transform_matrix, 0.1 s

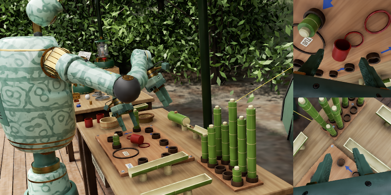R 429 -388 289, 30 -37 -88, -78 -62 0, 45. L 424 -54 109, 14 -38 -91, 94 33 0, 76. Base. Camera -401 -1567 660, 51 83 -23, 84 -54 -8
right matrix: 0.546 -0.783 0.299 0.429 -0.690 -0.622 -0.370 -0.388 0.476 -0.004 -0.880 0.289; gripper: 0.045
left matrix: -0.303 0.943 0.136 0.424 0.863 0.332 -0.381 -0.054 -0.404 0.002 -0.915 0.109; gripper: 0.076
base: 0.000 0.000 0.000

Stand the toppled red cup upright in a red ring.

right matrix: 0.546 -0.783 0.299 0.429 -0.690 -0.622 -0.370 -0.387 0.476 -0.004 -0.880 0.289
left matrix: -0.300 0.943 0.143 0.426 0.861 0.332 -0.385 -0.056 -0.410 0.007 -0.912 0.103
